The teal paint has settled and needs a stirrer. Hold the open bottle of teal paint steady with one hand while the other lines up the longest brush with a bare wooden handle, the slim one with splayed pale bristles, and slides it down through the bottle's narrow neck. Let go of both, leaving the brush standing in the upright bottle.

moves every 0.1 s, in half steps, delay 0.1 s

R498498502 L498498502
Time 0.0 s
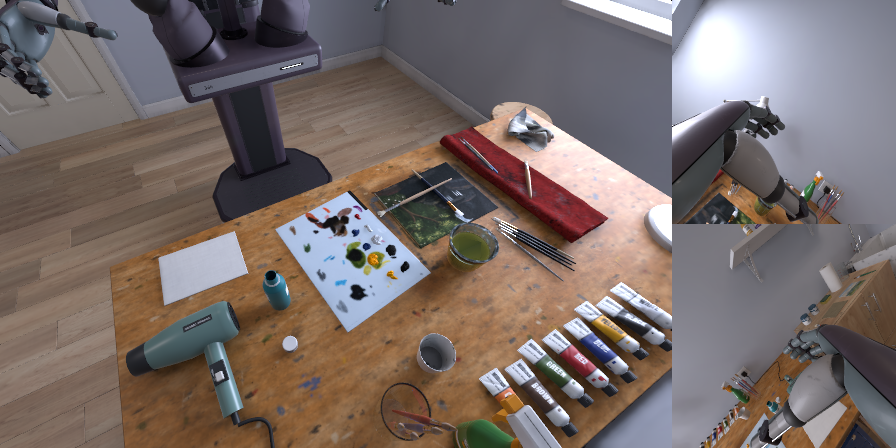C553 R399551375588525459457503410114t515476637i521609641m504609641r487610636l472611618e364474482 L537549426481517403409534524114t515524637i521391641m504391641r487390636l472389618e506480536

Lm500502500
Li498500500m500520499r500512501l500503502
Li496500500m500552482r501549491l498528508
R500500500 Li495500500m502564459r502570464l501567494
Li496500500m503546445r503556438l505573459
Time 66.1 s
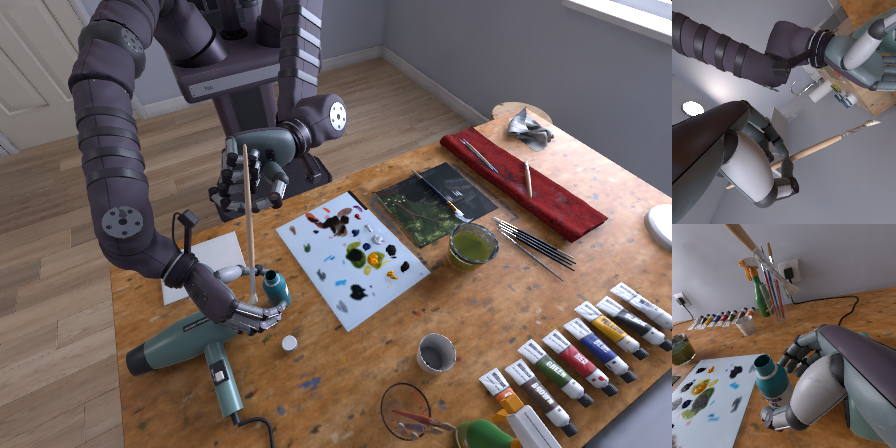C553 R469633312571563532542500409059t515505640i521579641m504579641r488579636l473582621e399561397 L470575313506486401600503506000t517469621i517450623m507464571r491466563l477466556e486529448

R501496504 L503506493
L502502498493502497500
hold
hold
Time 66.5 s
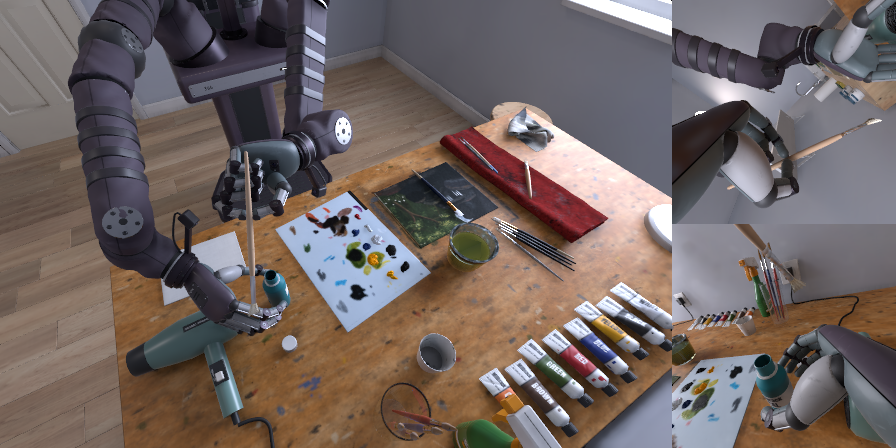C553 R469633312571563532542500409059t515505640i521579641m504579641r488579636l473582621e399561397 L471576311503479402600500503000t517469621i517450623m507464571r491466563l477466556e486536446

L501498504
hold
Rt500507500i500494500m500494500r500494500l500494500
Rt500503500i500499500m500499500
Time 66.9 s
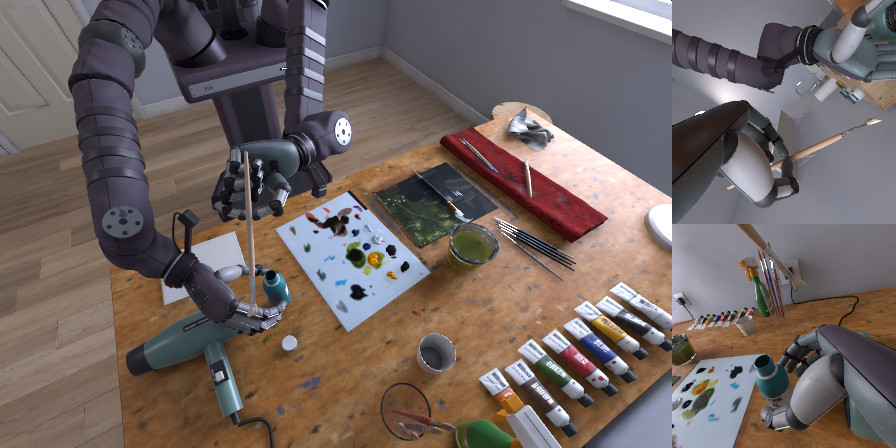C553 R469633312571563532542500409058t515506640i521579641m504578641r488579636l473582621e399561397 L471576311503479402600500503000t517469621i517450623m507464571r491466563l477466556e486536446

Rt500507499i500497499m500499499r500495500l500495500
Rt500507500i500494500m500495500r500495500l500495500
Ri500495500m500495500r500495500l500495500
Rt500499500i500495500m500496500r500496500l500496500
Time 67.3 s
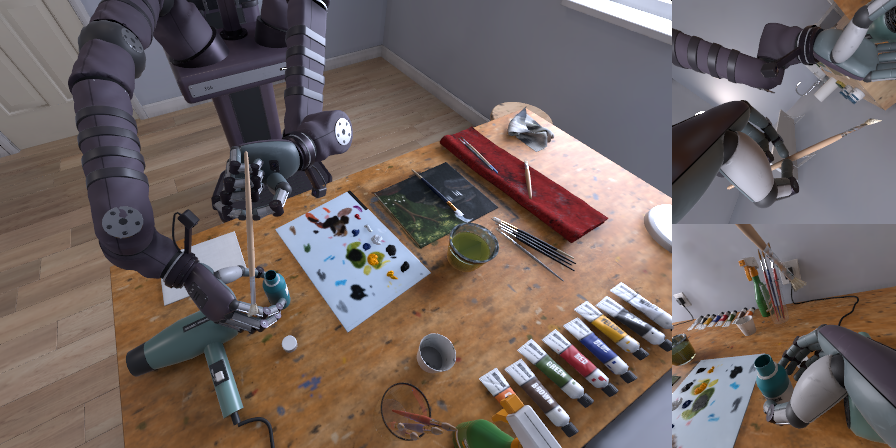C553 R469633312571563532542500409043t515514640i521572641m504573640r488571636l473573621e399561397 L471576311503479402600500503000t517469621i517450623m507464571r491466563l477466556e486536446

Rt500499500i500496500m500495500
Rt500500499i500499500m500499500
Rt500508499i500497499m500499500
Rt501514498i500494498m500498499r500497500l500497500
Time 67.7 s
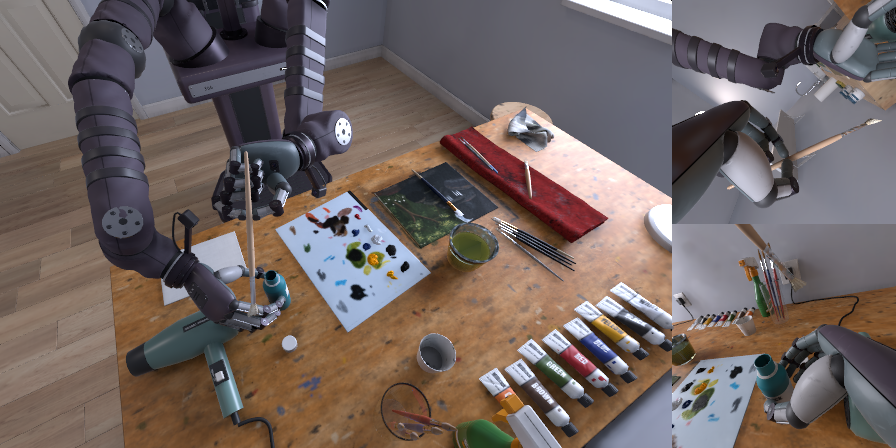C553 R469633312571563532542500409039t515515639i521569641m504569640r488568636l473571621e399561397 L471576311503479402600500503000t517469621i517450623m507464571r491466563l477466556e486536446

Rt501515498i500492498m500497499
Rt501514498i500490498m500495499r500497500l500496500
Rr500497500
Rt501512498l500498500
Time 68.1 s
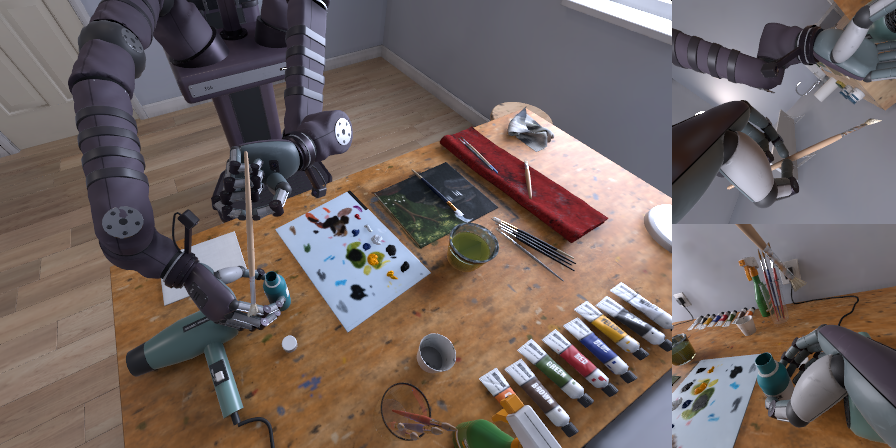C553 R469633312571563532542500409035t515518639i521569640m504569640r488565636l473568621e399561397 L471576311503479402600500503000t517469621i517450623m507464571r491466563l477466556e486536446

Rt500510498i499492498m500496499
Rt500507499i499494499m500498500
Rt500505499i500495499
Rt500504499i500496499
Rt500502500i500497499m500499499 Lt499498500i500503499m500500501l501501499
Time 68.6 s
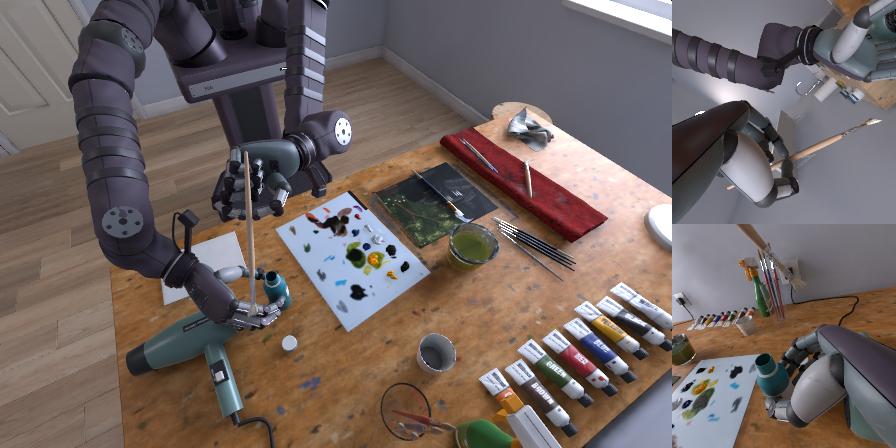C553 R469633312571563532542500409036t515517639i521568641m504568641r488563636l473566621e399561397 L471576311503479402600500503000t517469621i517450623m507464571r491466563l477466556e486536446

hold
Rt501504500
Rt501507499i500495499m500499500 Li501503498m500500501l500501500
Rt501508499m500498500
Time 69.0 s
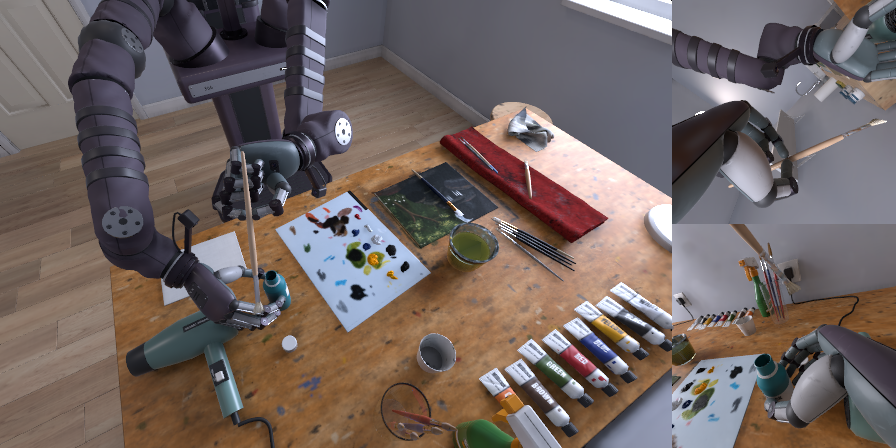C553 R469633312571563532542500409037t515516640i521568641m504568640r488563636l473566621e399561397 L471576311503479402600500503000t516469622i517450623m507465571r491466563l478467555e486536446

Ri499494499l500499500
Ri499495499
Rt500506499
Rt500504499i500496499
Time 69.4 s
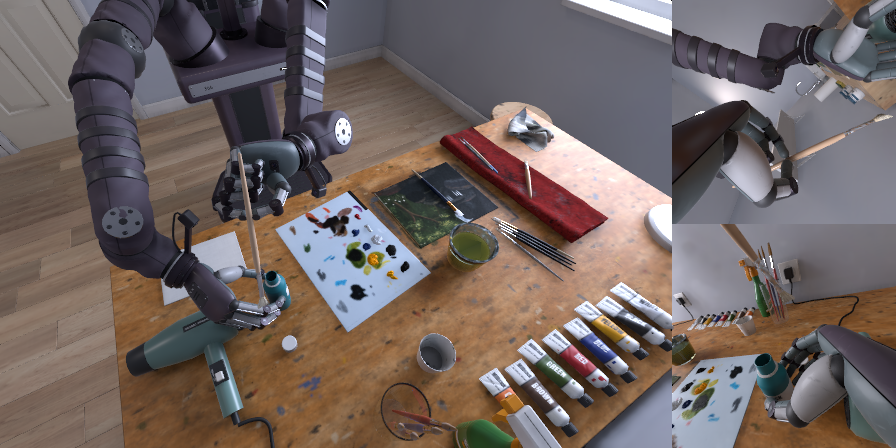C553 R469633312571563532542500409036t515517640i521568641m504568641r488563636l473565621e399561397 L471576311503479402600500503000t516469622i518451622m507465572r491466563l478468555e486536446

Rt500503500m500499500
Ri500497500
Ri500496499
Ri500497499
hold
Rt500503500
Ri500498500 L501496504502500500500
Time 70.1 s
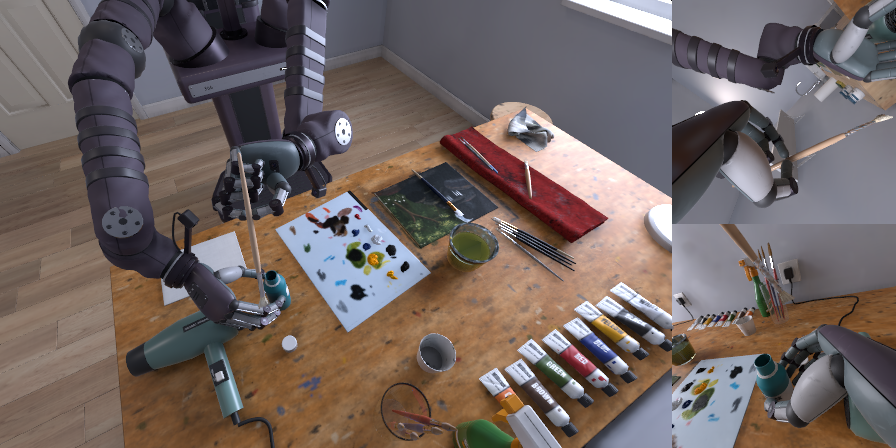C553 R469633312571563532542500409037t515516640i521568641m504568641r488563636l473565621e399561397 L471576311503479402600500503000t516469622i518451622m507465572r491466563l478468555e486536446

Rt500502500 L501494504506500501500
Rm501500500 L499490504514498501500
L499486504525498501500
L497484505535496502500
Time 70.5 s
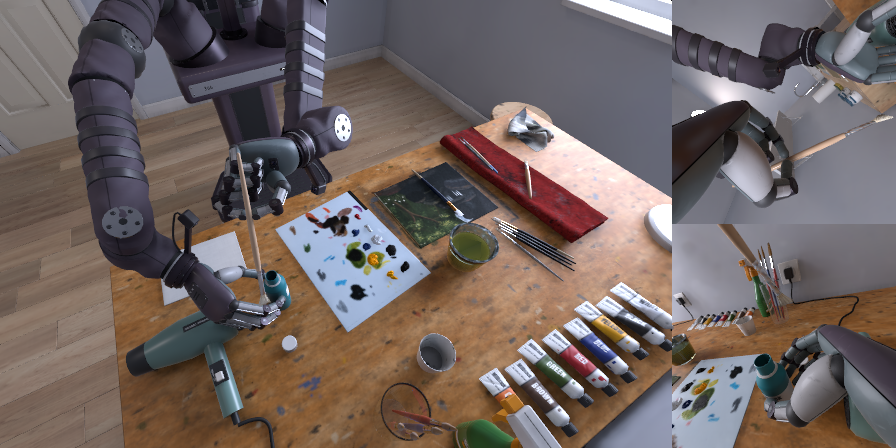C553 R469633312571563532542500409037t515516640i521568641m504568641r488563636l473565621e399561397 L470576311503484401600500503000t516469622i518451622m507465572r491466563l478468555e486535446

L499486504539496503500
L499490504542496504500
L498496502542496504500
L500500502539496503500
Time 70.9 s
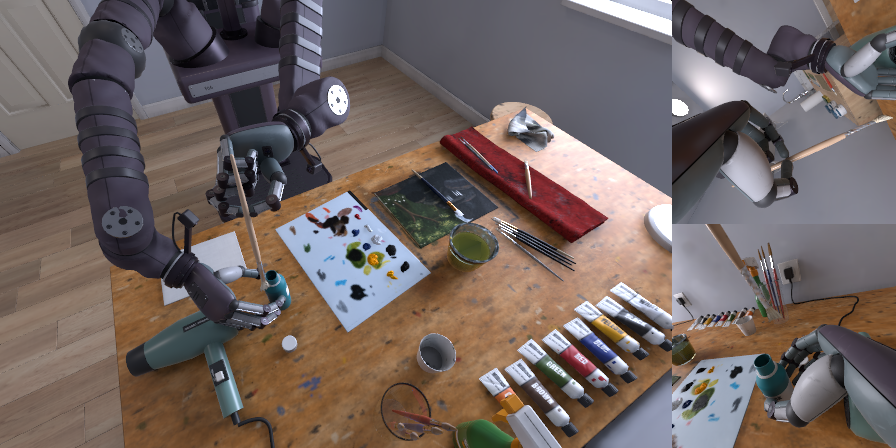C553 R469633312571563532542500409038t515516640i521568641m505568641r488563636l473565621e399561397 L470576311505506400600501505000t516469622i518451622m507465572r491466563l478468555e485526449

L500504500537496503500
L500504502531496502500
Ri500498499 L500504502523498502500
hold
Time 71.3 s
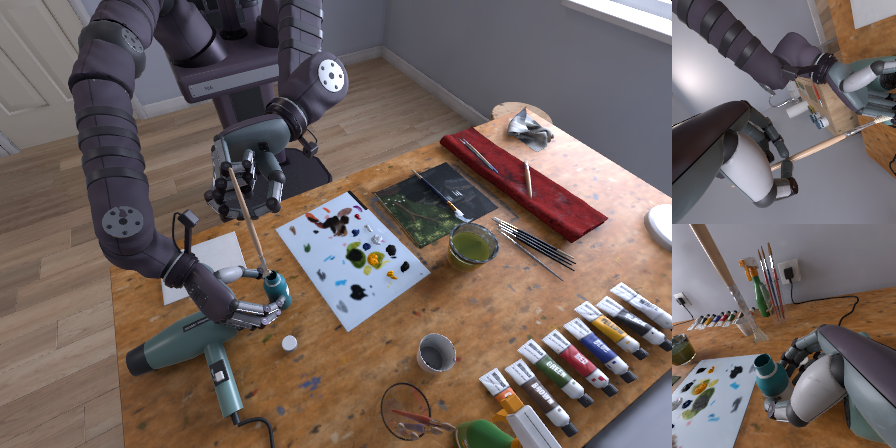C553 R469633312571563532542500409038t515516640i521568641m505568641r488563636l473565621e399561397 L470578311507526404600501508000t516469622i518451622m507465572r491466563l478468555e485523450

Rm499500500 L502500502506500501500
hold
Rt500503499
Ri499497499
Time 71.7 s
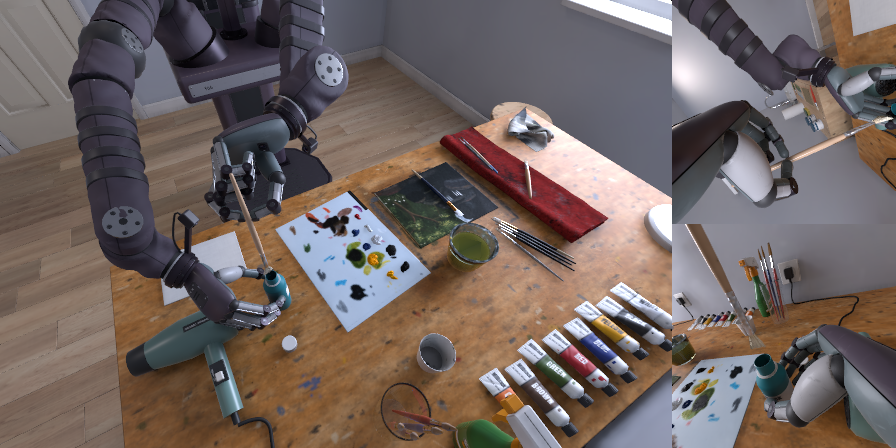C553 R469633312571563532542500409038t515516640i521568641m504568641r488563636l473565621e399561397 L470578311507530405600501508000t516469622i518451622m507465572r491466563l478468555e484523450

hold
Rt500506499i500495499m500498499 L499498504
Rt501509499i500494499 L500502508498500500500
Rt501510499m500498499 L500506510
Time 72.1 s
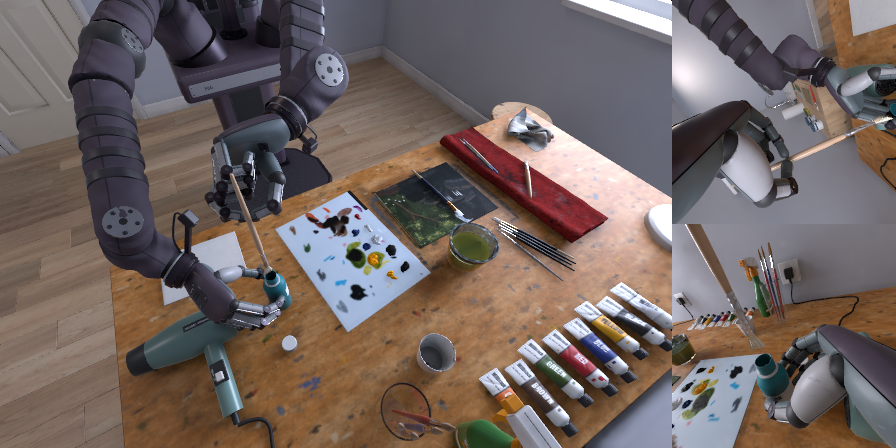C553 R469633312571563532542500409037t515516639i521568641m504568640r488563636l473565621e399561397 L470578311507530405600501508000t516469622i518451622m507465572r491466563l478468555e484523450

L500508512
Rt500507499i499495499 L502510510498500500500
Rt500505499i499496499 L500510508498500500500
Rt500503500m500499500 L501510506
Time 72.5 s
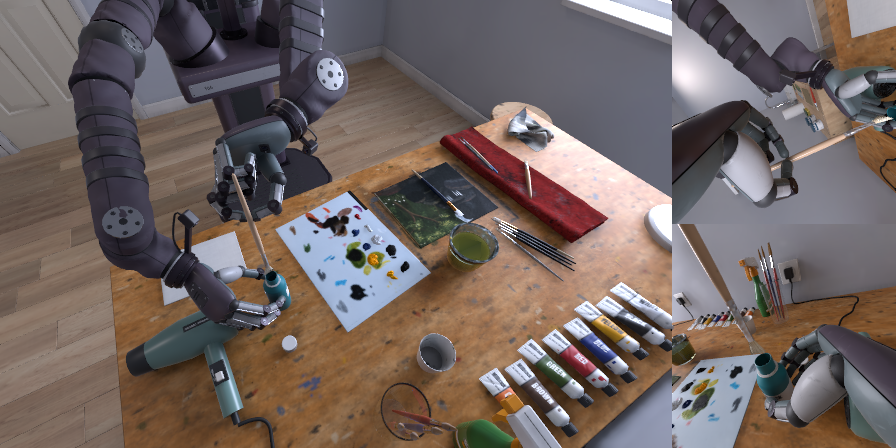C553 R469633312571563532542500409036t516517640i521568641m504568640r488563636l473565621e399561397 L470580312507529405600502508000t516469622i518451622m507465572r491466563l478468555e485523451

Rt500503500i500497499
L501500504
hold
hold
hold
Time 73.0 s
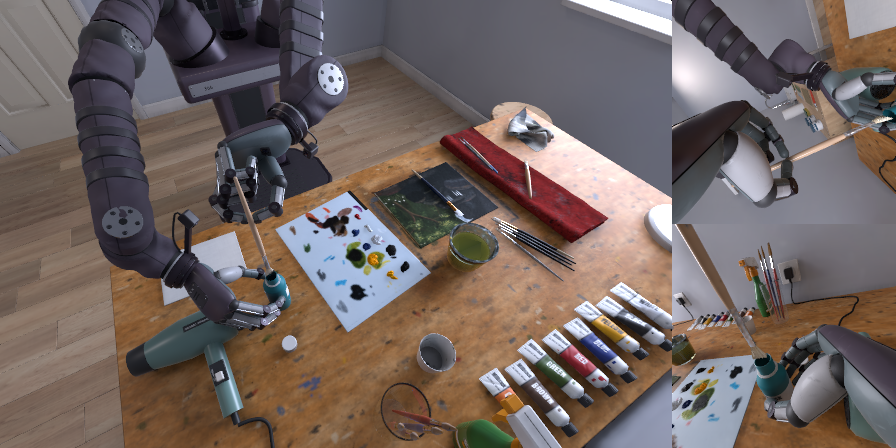C553 R469633312571563532542500409037t515516640i521568641m504568641r488563636l473565621e399561397 L470581312507529404600502508000t516469622i518451622m507465572r491466563l478468555e485523450

L500498502
L502500502
L502504502
L502508502
L500516502
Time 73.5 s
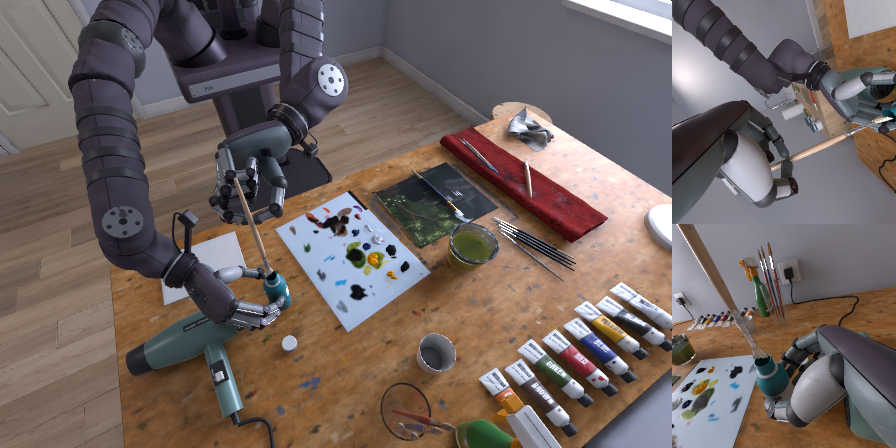C553 R469633312571563532542500409037t515516640i521568641m504568641r488563636l473565621e399561397 L470582312507529404600501508000t516469622i518451622m507465572r491466563l478468555e485523450

L501522504
L501534504
L501546504
L499562504
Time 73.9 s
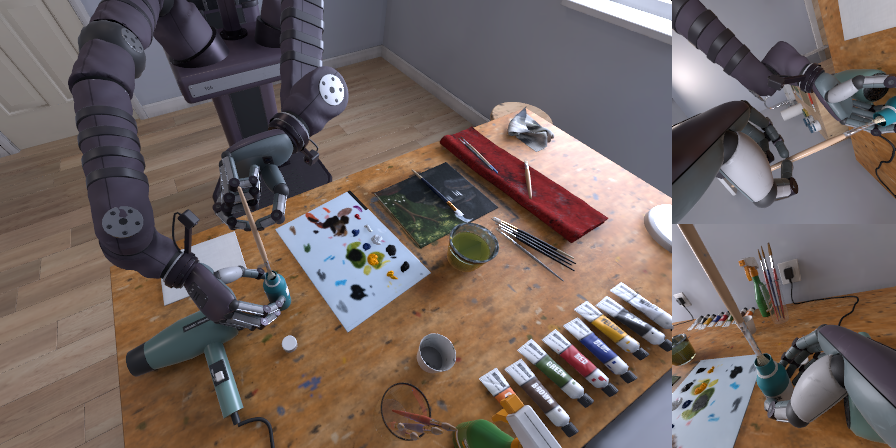C553 R469633312571563532542500409037t515516640i521568641m504568641r488563636l473565621e399561397 L470586312507529404600502508000t516469622i518451622m507465572r491466563l478468555e485525449

L501570504
L501576504
L500574502
L500568502
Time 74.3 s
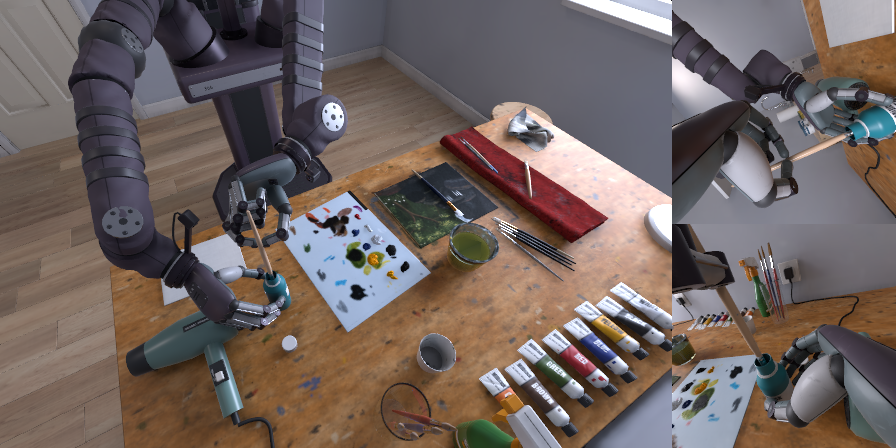C553 R469633312571563532542500409037t515516640i521568641m504568641r488563636l473565621e399561397 L470598312507529405600502508000t516469622i518451622m507465572r491466563l478468555e485532447

L499558504
L501544504
L501534504
L501522504
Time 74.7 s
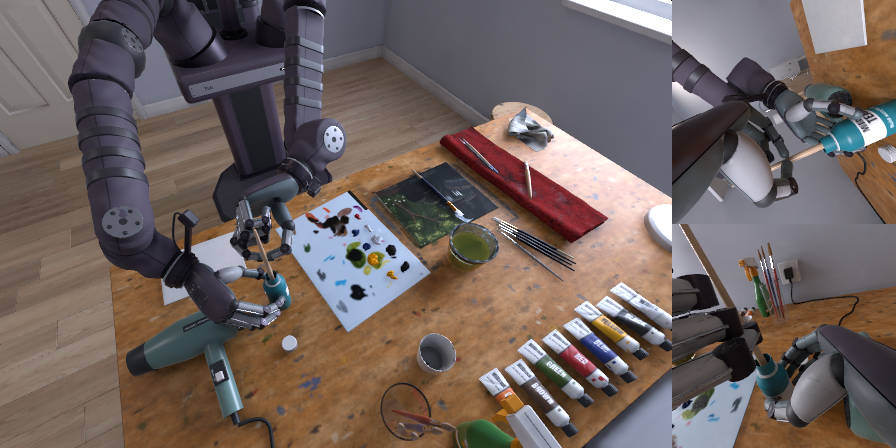C553 R469633312571563532542500409037t515516640i521568641m504568641r488563636l473565621e399561397 L470607312507529404600502508000t516469622i518451622m507465572r491466563l478468555e485539445

L501514504
hold
hold
hold
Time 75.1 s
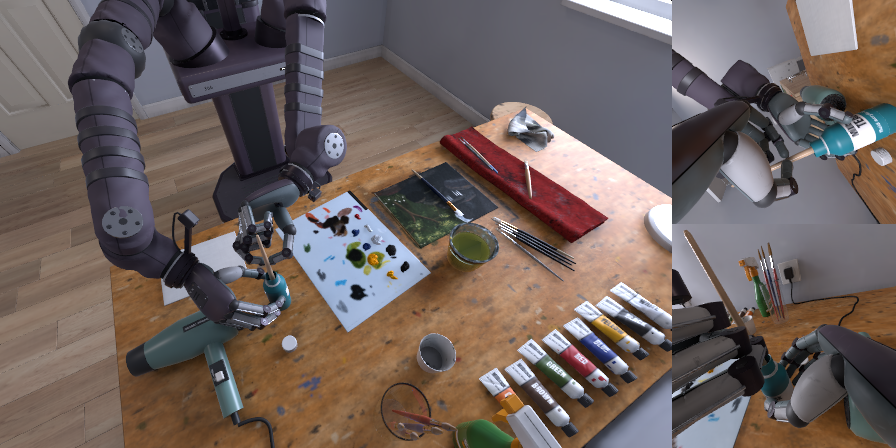C553 R469633312571563532542500409037t515516640i521568641m504568641r488563636l473565621e399561397 L470611312507529404600502508000t516469622i518451622m507465572r491466563l478468555e485541444

hold
Rt500502500i500498500 Lt500499499i500501499
Rt499500500i500499500m500499500 Lt500501500i500501500
Rt500498500i500502500m500502500r500502500l500502500 Lt500502500i500498500
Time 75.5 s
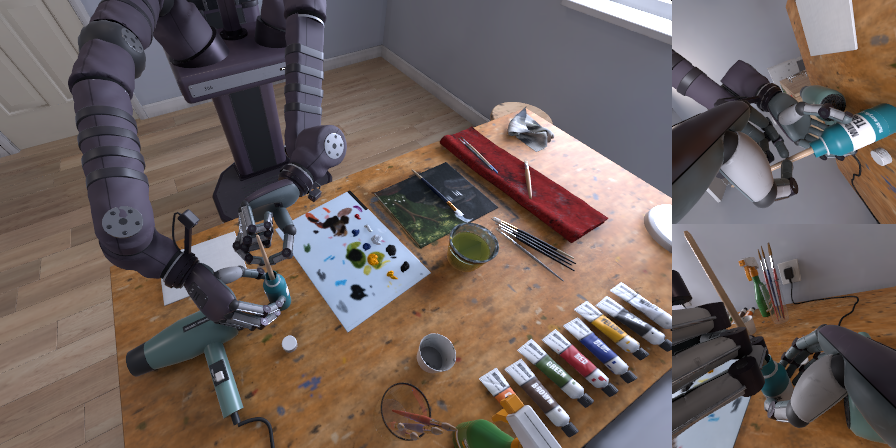C553 R469633312571563532542500409037t515516640i521568641m504568641r488563636l473565621e399561397 L470611312507529404600502508000t516469622i518451622m507465572r491466563l478468555e485541444

Rt500496500i500504500m500505500r500505500l500505500 Lt500505501i500495500
Rt500489500i500511500m500511500r500516500l500512501 Lt499510501i499487500m500500502r500501502l500500502
Rr500515500l500513500 Li498489500m500500505r500501505l500500505
Rl500511500 Lt500504499m500500506r500501505l500500505
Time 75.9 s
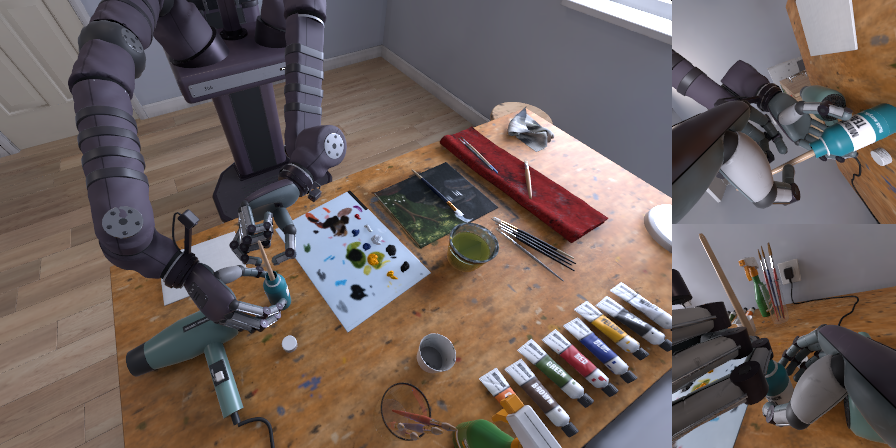C553 R469633312571563532542500409054t515508640i521577641m504577641r488574636l473574621e399561397 L470611312507529404600502508009t515477623i517441622m507465574r491467564l478468556e485541444

Ri500501500l500506499 Lr500501504l500500504
L501494508m500500502l500500503
L503488516m500500501r500500502
R496492503 L508474533
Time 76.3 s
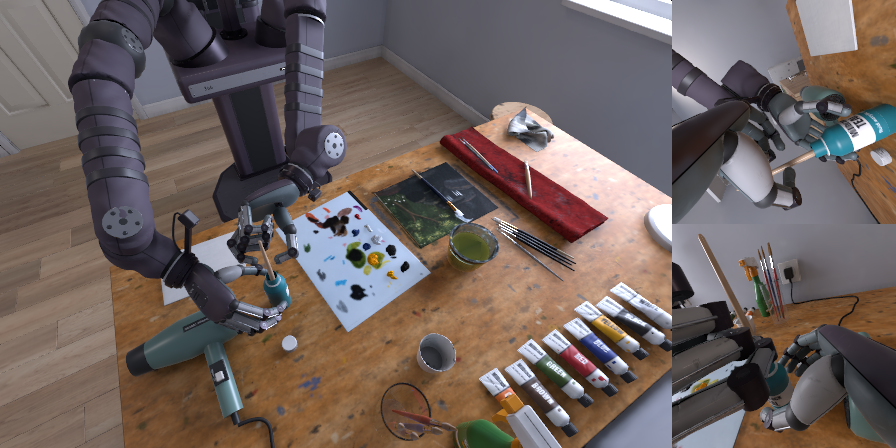C553 R469633312571563532542500409060t515504640i521580641m504579641r488580636l473582620e399561397 L470610313507529404600502508013t516479622i516438622m507465579r491468569l478468562e485541444

R490484500 L518458554m500500501
R474466493 L531444567
R454448484 L542438573
R436434475 L550436570
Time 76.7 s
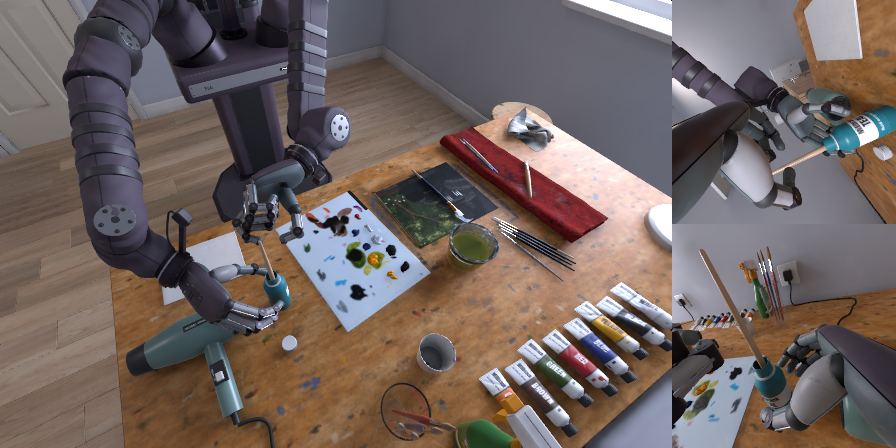C553 R467630312571563532542500409060t515504640i521580641m504579641r488580636l473582620e398559397 L473604321507528404600502508013t516479622i516438622m507465580r491468570l478468562e487531448

R427430469 L557438567
R423430468 L558442558
R420432466 L554450549
R432444472 L541462535
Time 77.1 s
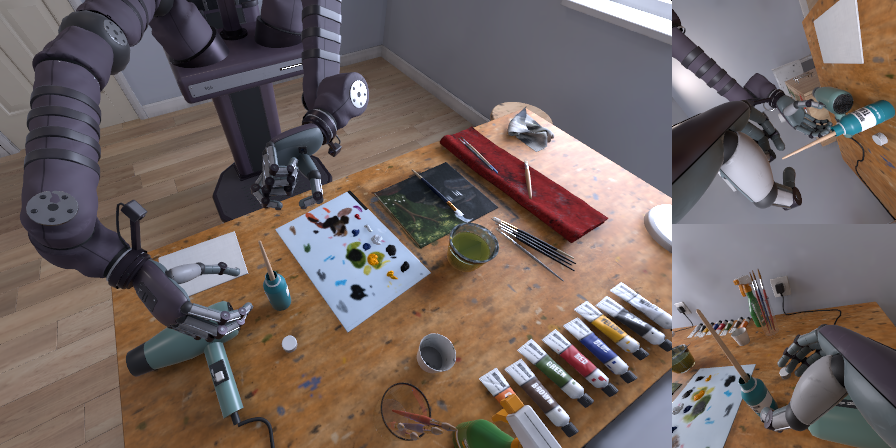C553 R455619306571563532542500409060t515504640i521580641m504579641r488580636l473582620e393557396 L482594331507528404600501508013t516479622i516438622m507465580r491468570l478468562e493518455

R454460482500498500500 L526476521
R470476493e513546502 L514486512
R475490499502500500500 L507492507
R476494500502502500500e492498500 L505492507
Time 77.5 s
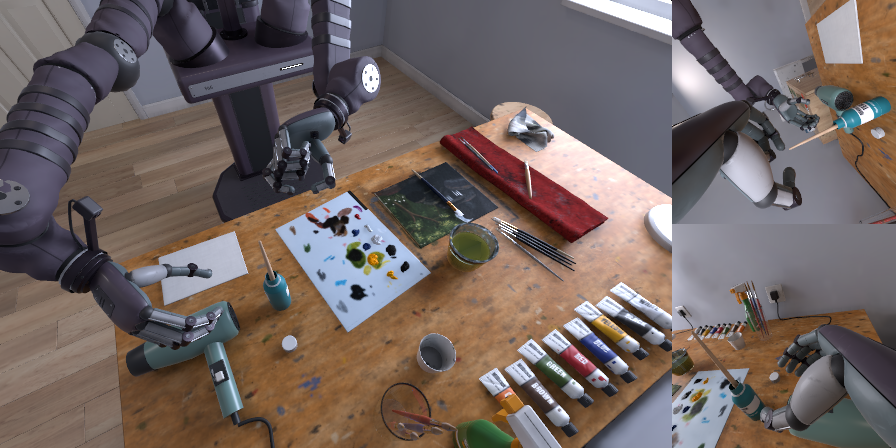C553 R447613302570563533542500409060t515504640i521580641m504579641r488580636l473582620e394565397 L486590334507529404600502508013t516479622i516438622m507465580r491468570l478468562e495513459

R480488500e485484497 L505492507
R486484499e477476496
R487480496e471480497
R487480496e473486497
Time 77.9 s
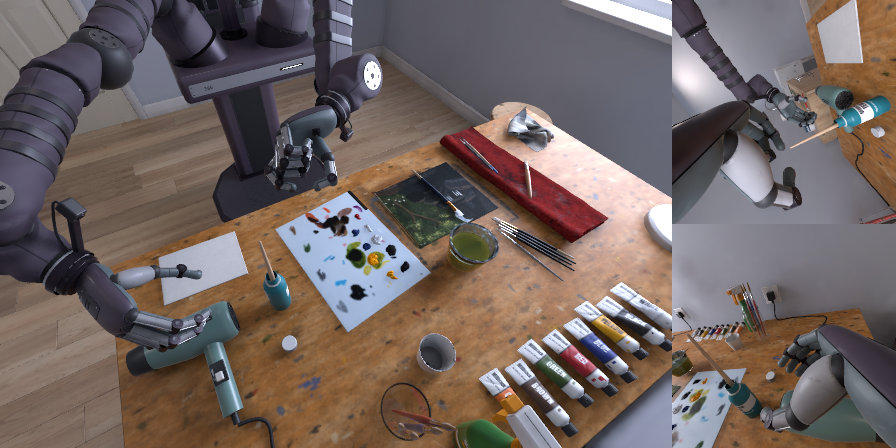C553 R443612301571562533541501409060t515504640i521580641m504579641r488580636l473582620e392563396 L487590335507529404600502508013t516479622i516438622m507465580r491468570l478468562e496512460

R491484498496500501500
hold
hold
hold
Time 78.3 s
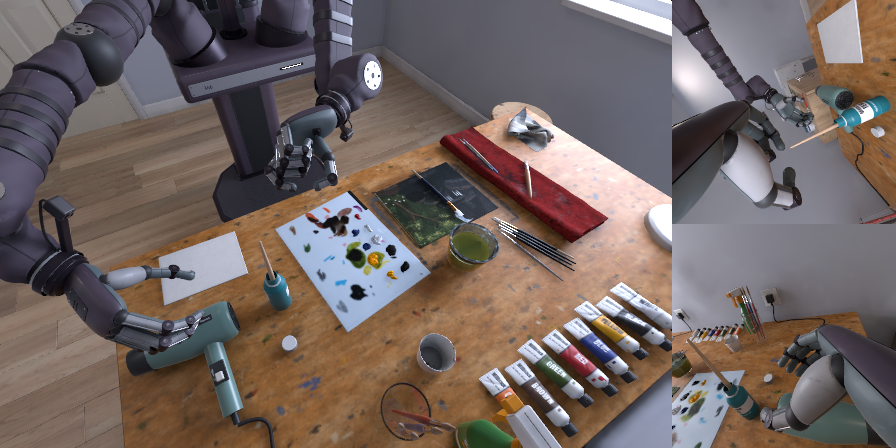C553 R442610300571563532541500409060t515504640i521580641m504579641r488580636l473582620e388562396 L487590335507529404600502508013t516479622i516438622m507465580r491468570l478468562e496512460

hold
hold
hold
hold
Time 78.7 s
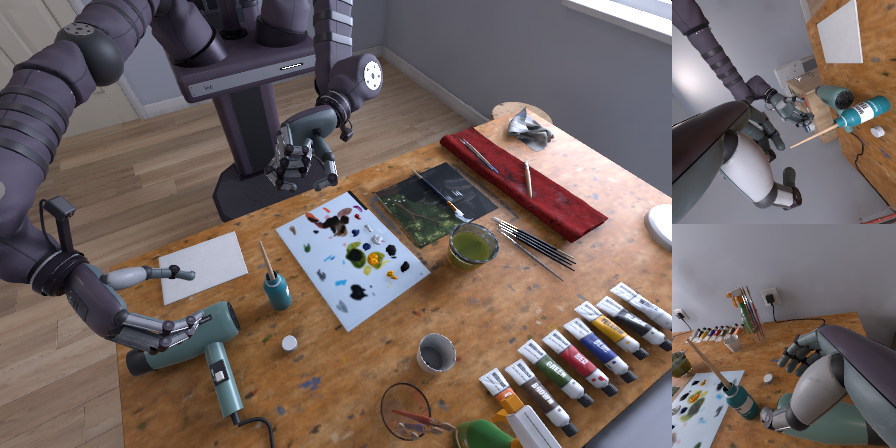C553 R442610300571563532542500409060t515504640i521580641m504579641r488580636l473582620e388562396 L487590335507529404600502508013t516479622i516438622m507465580r491468570l478468562e496512460

hold
hold
hold
hold
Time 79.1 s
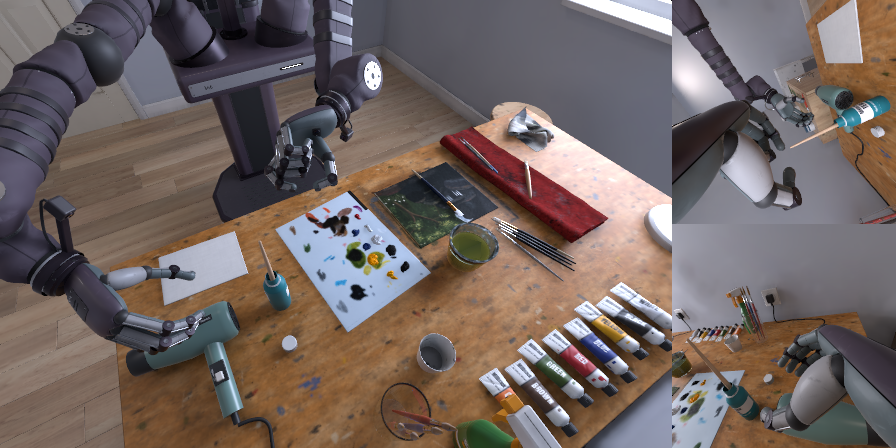C553 R442610300571563532542500409060t515504640i521580641m504579641r488580636l473582620e388562396 L487590335507529404600502508013t516479622i516438622m507465580r491468570l478468562e496512460

hold
hold
hold
hold
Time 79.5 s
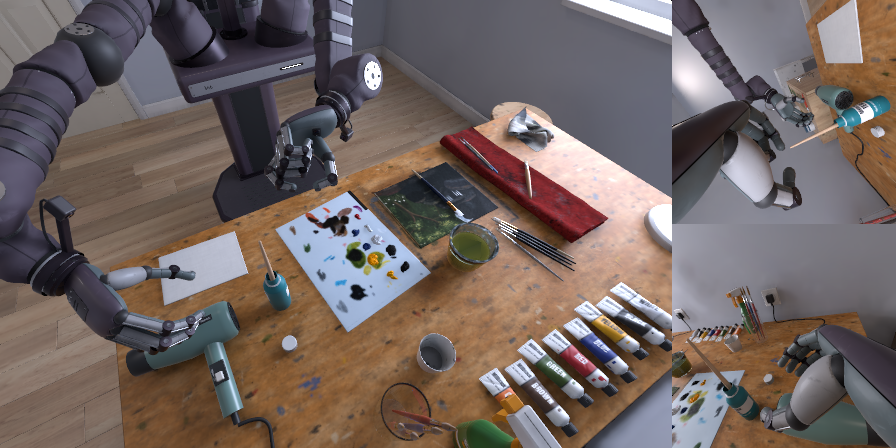C553 R442610300571563532542500409060t515504640i521580641m504579641r488580636l473582620e388562396 L487590335507529404600502508013t516479622i516438622m507465580r491468570l478468562e496512460

hold
hold
hold
hold
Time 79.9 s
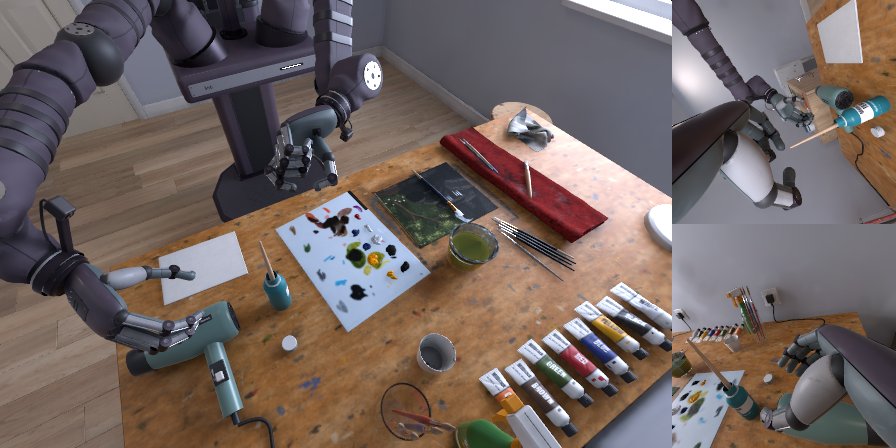C553 R442610300571563532542500409060t515504640i521580641m504579641r488580636l473582620e388562396 L487590335507529404600502508013t516479622i516438622m507465580r491468570l478468562e496512460

done
